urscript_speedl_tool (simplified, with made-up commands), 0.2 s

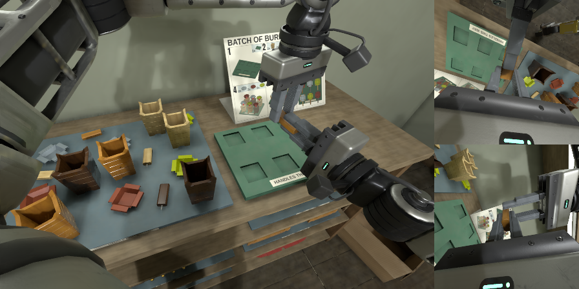R 143 247 308, -50 -5 86, 3 -100 -4, 13. L 130 238 330, 0 100 0, -87 0 -50, 24. Base. Head 26 45. Camera 1339, 0 71 71, 100 0 0

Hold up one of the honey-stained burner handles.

right: speedl(in_tool([0.000, 0.000, 0.000, 0.00, 0.00, 0.00]), a=5)
right: rq_move(254)
left: speedl(in_tool([0.000, 0.000, 0.000, 0.00, 0.00, 0.00]), a=5)
left: rq_move(152)
set_base([0.000, 0.000, 0.00])
set_head([0.00, 0.00])
